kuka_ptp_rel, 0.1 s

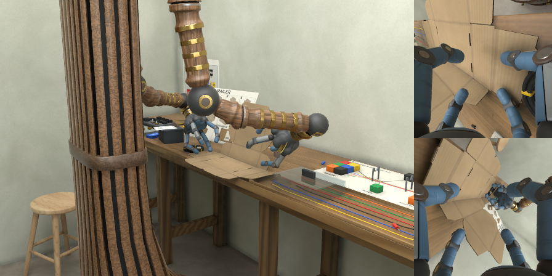R joints 54 3 -32 79 57 -114 -99, 459 -181 131, -16 88 -45, 19 48 86, 111, tips 0 -65 179, 64 0 179, 0 65 179, -65 0 179. L joints -27 -1 56 79 43 -103 -73, 457 249 45, 0 -74 -67, -71 47 -52, 87, tips 0 52 177, 55 0 178, 0 -55 178, -52 0 178. Torso joints 628. Base. Camera -651 -1582 594, 51 83 -23, 85 -52 -1

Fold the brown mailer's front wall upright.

L: GRIP(95.5)
